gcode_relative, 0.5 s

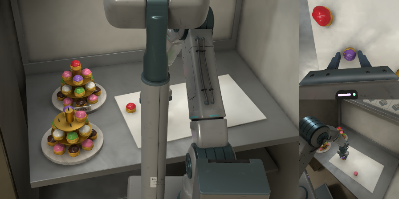R 534 135 28, 0 0 -100, 50 -87 0, 52. Camera -719 163 1068, 79 0 -61, 0 -100 1

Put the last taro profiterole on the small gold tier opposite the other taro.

G91 G1 X0.2 Y-0.9 Z-1.9 A0.0 B0.0 C0.0 S44.6
